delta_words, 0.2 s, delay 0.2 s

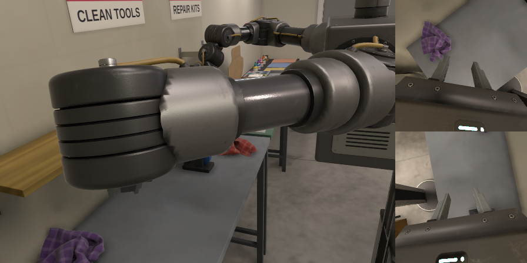R -16 333 983, -26 84 -47, -92 -7 38, 49. L -209 389 603, -32 82 47, 93 17 34, 49. Base. Camera 637, -3 38 92, 100 8 0

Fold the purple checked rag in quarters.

R right 6 down 37 near 11 tipnear 2 tipright 1 L left 34 down 68 near 27 tipaway 2 ccw 9 tipleft 2 B500500500
